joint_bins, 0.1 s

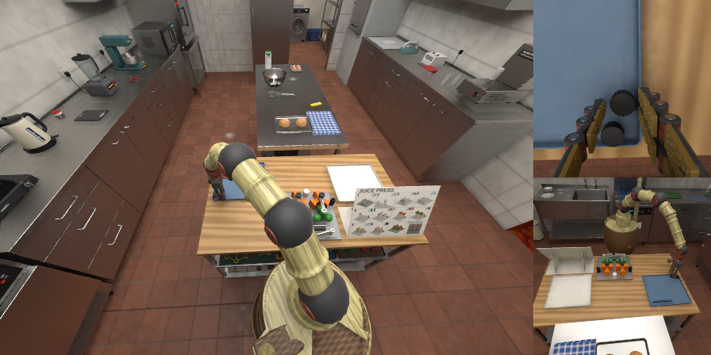R joints -13 45 28 64 0 42 -55, 718 155 862, 1 0 -100, -93 37 -1, 41. Torso joints 306. Base. Camera 51 162 1792, 57 -26 -78, -42 -91 0

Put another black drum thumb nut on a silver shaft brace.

129 130 127 126 128 129 127 80 128 128 128 128
